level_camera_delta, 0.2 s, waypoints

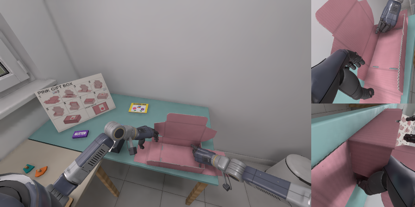R 259 697 359, 16 63 76, -99 13 10, 0, tips 17 39 123, 21 51 126, 4 49 124, -12 48 120, -28 89 109. L -32 601 359, 13 99 6, -86 14 -50, 66, tips 15 -6 124, 21 -87 126, 4 -88 125, -12 -87 122, -27 -89 109. Base. Camera 1448, 0 66 75, 100 0 0

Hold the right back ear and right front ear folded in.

R507511502503500498501t504529485i498479491m501493496r500498499l501499501 L494500509503508498499t500500500i501501500m500500500r500500500l500500500 B500500500
